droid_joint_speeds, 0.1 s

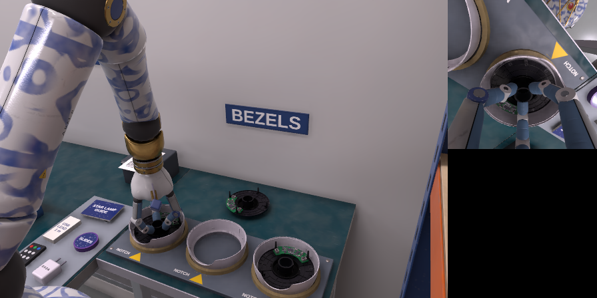R joints 54 31 37 123 -30 35 -68, 414 -140 38, 1 2 -100, 30 95 2, 21, tips 0 -17 145, 17 10 145, -16 10 145. Torso joints 499. Base. Camera -236 -281 557, 88 -3 -47, -6 -100 -6

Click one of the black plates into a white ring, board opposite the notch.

[0.02, -0.02, 0.02, -0.02, 0.03, 0.04, -0.03, 0.86, 0.000, 0.000, 0.000, 0.000, 0.000, 0.000, 0.000, 0.000, 0.000, 0.003, 0.000, 0.000, 0.00]
